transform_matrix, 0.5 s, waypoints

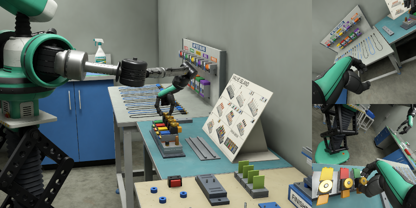R 521 -277 113, 1 0 -100, -43 90 -1, 23, tips 16 29 124, 23 67 125, 6 67 125, -10 41 65, -22 39 59. L 404 303 255, 1 1 -100, -94 35 0, 30, tips 15 -25 124, 24 -69 125, 6 -70 125, -10 -41 66, -21 -39 59. Base. Camera -591 -1512 582, 63 74 -25, 76 -65 -2
right matrix: -0.901 -0.433 0.014 0.521 -0.433 0.902 0.000 -0.277 -0.013 -0.006 -1.000 0.113; gripper: 0.023; thumb: 0.016 0.029 0.124; index: 0.023 0.067 0.125; middle: 0.006 0.067 0.125; ring: -0.010 0.041 0.065; little: -0.022 0.039 0.059
left matrix: -0.348 -0.938 0.007 0.404 -0.938 0.348 0.007 0.303 -0.009 -0.004 -1.000 0.255; gripper: 0.030; thumb: 0.015 -0.025 0.124; index: 0.024 -0.069 0.125; middle: 0.006 -0.070 0.125; ring: -0.010 -0.041 0.066; little: -0.021 -0.039 0.059
base: 0.000 0.000 0.000

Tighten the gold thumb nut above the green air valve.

right matrix: -0.727 -0.686 0.003 0.519 -0.686 0.727 0.000 -0.275 -0.002 -0.002 -1.000 0.115; gripper: 0.031; thumb: 0.015 0.024 0.125; index: 0.024 0.069 0.126; middle: 0.006 0.070 0.125; ring: -0.010 0.041 0.066
left matrix: -0.348 -0.937 0.007 0.404 -0.937 0.348 0.005 0.304 -0.008 -0.005 -1.000 0.255; thumb: 0.015 -0.024 0.125; little: -0.021 -0.039 0.060
base: 0.000 0.000 0.001
